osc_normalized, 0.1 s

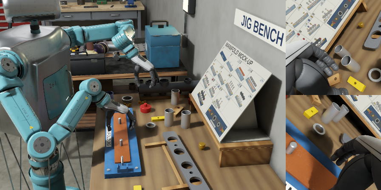R 435 -48 58, 3 -2 -100, 93 37 2, 74, tips 15 0 124, 21 89 125, 4 89 126. L 497 127 185, 1 0 -100, -100 -1 -1, 39, tips 15 -20 124, 21 -74 125, 4 -74 125. Base. Camera 809 -1063 713, -24 87 -43, 97 26 -1

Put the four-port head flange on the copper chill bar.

[0.079, -0.029, 0.067, 0.000, 0.000, 0.000, -0.44, 0.000, 0.000, 0.000, 0.000, 0.000, 0.000, 0.000, 0.000, 0.000, 0.000, 0.000, 0.000, 0.000, 0.000, 0.000, 0.18, 0.000, 0.000, 0.000, 0.000, 0.000, 0.000, 0.000, 0.000, 0.000, 0.000, 0.000, 0.000]
